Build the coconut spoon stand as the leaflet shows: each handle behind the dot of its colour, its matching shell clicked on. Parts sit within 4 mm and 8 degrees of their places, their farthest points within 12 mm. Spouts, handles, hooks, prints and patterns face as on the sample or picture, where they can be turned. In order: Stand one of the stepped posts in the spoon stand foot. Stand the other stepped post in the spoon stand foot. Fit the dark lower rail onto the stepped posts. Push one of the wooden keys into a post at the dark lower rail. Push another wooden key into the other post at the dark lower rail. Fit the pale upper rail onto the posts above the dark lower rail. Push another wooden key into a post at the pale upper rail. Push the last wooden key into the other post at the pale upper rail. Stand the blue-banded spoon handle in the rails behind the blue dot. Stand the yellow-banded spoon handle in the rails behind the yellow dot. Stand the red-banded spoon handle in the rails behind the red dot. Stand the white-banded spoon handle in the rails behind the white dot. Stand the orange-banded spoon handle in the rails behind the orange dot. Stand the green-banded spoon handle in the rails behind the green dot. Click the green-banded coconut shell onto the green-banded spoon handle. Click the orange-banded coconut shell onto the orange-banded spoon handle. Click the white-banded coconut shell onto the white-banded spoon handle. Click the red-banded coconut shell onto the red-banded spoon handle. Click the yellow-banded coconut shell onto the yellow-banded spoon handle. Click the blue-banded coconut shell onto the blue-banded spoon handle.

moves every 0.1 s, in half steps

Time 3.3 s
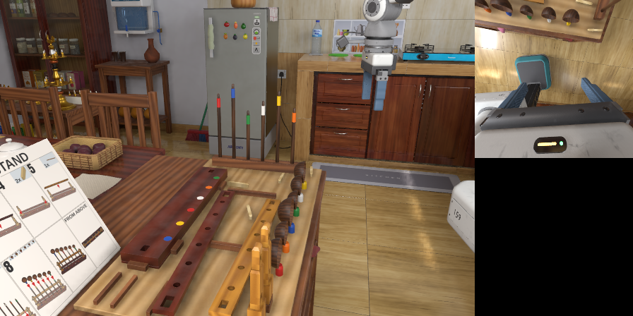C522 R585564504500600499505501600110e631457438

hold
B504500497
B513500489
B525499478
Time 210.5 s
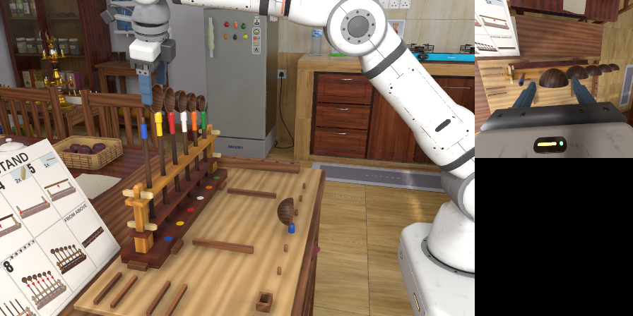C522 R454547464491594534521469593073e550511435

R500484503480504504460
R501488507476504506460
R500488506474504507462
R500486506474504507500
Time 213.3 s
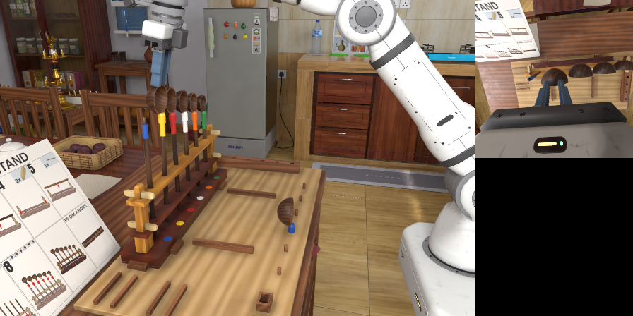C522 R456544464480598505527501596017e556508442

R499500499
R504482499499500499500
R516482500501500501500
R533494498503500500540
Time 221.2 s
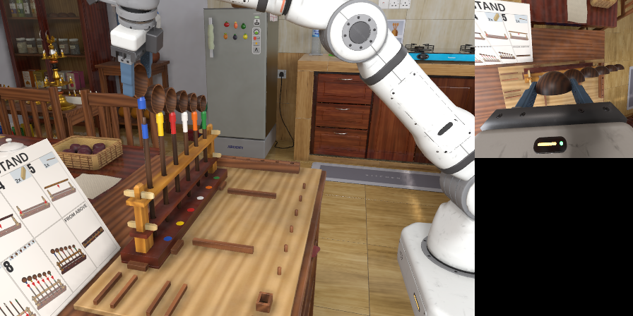C522 R449541449484592535525469592065e548513428

R503524500503500503500
R504530499
R503526497
R501524501
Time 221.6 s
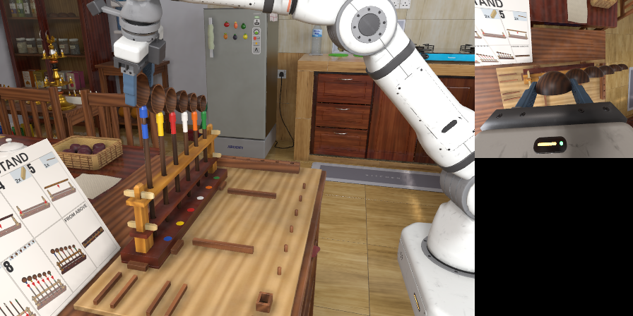C522 R449546449483592536526469591065e552510428

R503520503500500500512
R504514502
hold
R500500500
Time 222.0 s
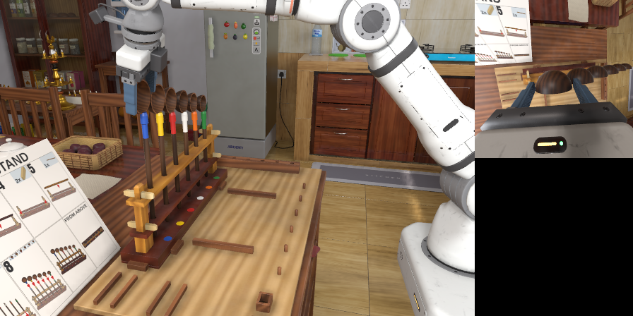C522 R450549449483592536526469591077e553509428

R500496500
R502486496
R505474490
R506464486
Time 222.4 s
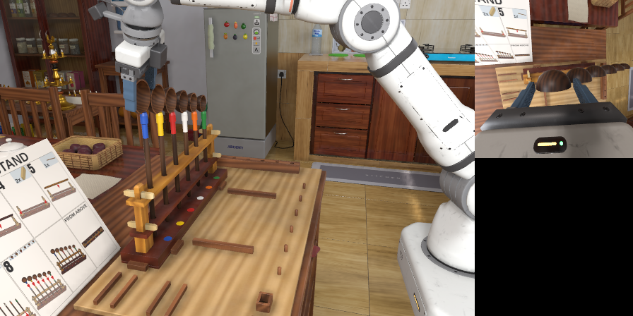C522 R450547448483592536526469591077e553509427

R508462488496500501460
R505470493487498503460
R500480503481498506460
R498486507477498507460
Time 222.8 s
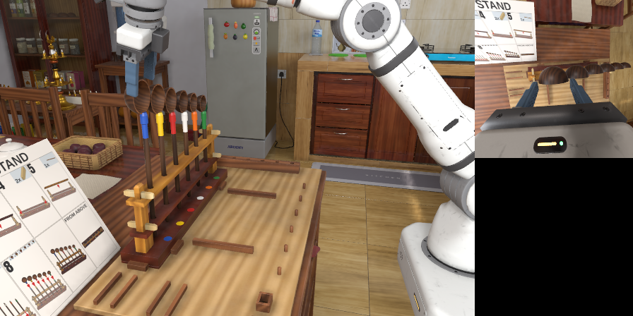C522 R451541447480594529526476594059e553508429

R497486505477500507460
R497486505474500507467
R497486505476500506500
R498488507480500507500
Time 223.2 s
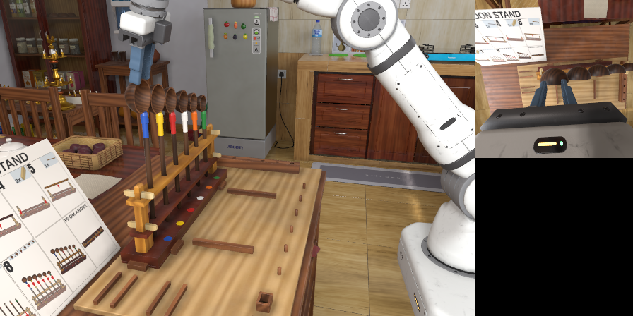C522 R450538448476596513526493596023e553508433

R498492504486498505500
R501494501
R499498501497500500500
hold
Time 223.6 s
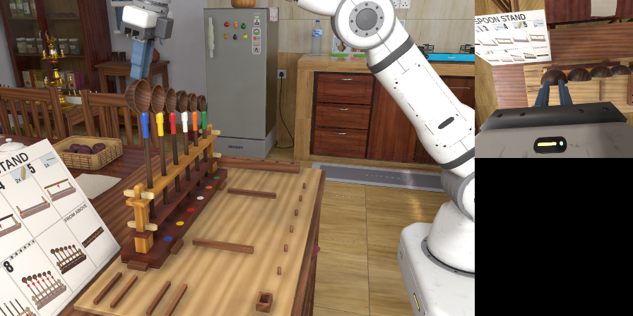C522 R450537449474596506526500597017e554508435

hold
R501510499
R501524499
R500532497499500499500
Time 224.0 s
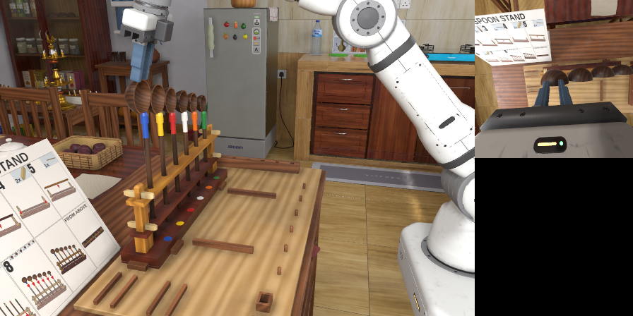C522 R450538448474596507526501597017e555507435

R499542496499500496500
R492548497499500493500
R492552497
R487554501
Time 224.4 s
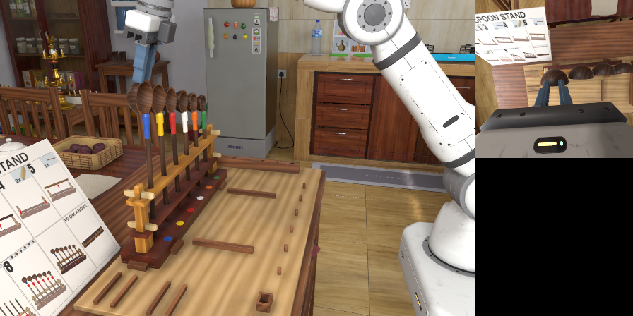C522 R451538447473596507526501597017e555507434

R489554502
hold
hold
R490542501
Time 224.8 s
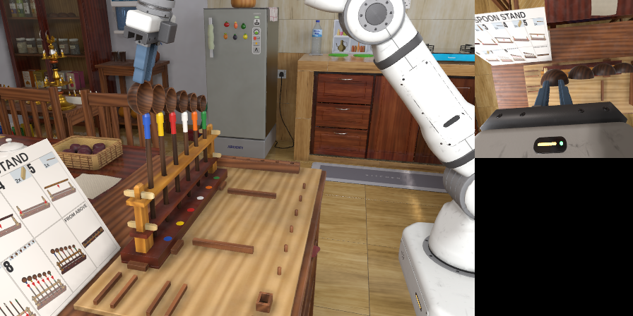C522 R451538447473596507526501597017e556506434

R494528500499500496500
R497508500
R504490502499500499500
R507474507
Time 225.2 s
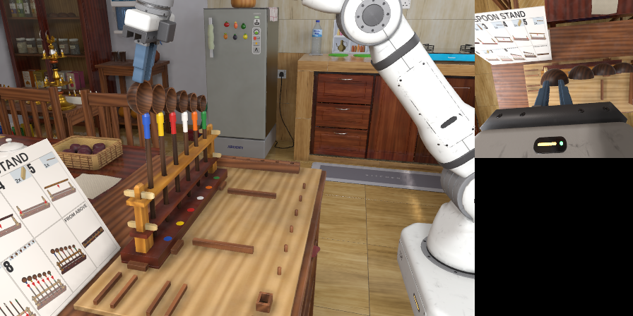C522 R451538448474596506526501597017e556507434

R516462518
R529468541501500501500
R540480566501500501532
R552484582500500503500
